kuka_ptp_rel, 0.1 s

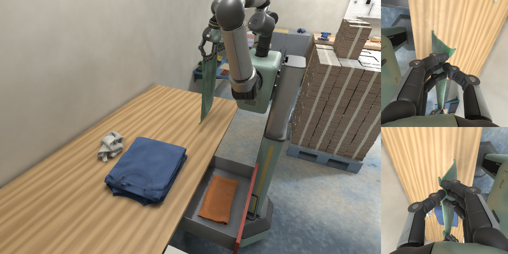R joints 167 29 -99 120 -80 61 2, 315 -93 1313, 21 0 -98, -98 -2 -21, 1, tips 0 -7 144, 23 2 144, 0 12 148, -23 3 144. L joints 168 30 -100 121 -81 61 2, 313 109 1311, 20 1 -98, 98 2 20, 0, tips 0 5 143, 23 -1 144, 0 -13 148, -23 0 144. Torso joints 726. Base. Camera -59 1190 1635, 32 -77 -55, -92 -40 3

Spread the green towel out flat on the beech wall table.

R: GRIP(0.0)
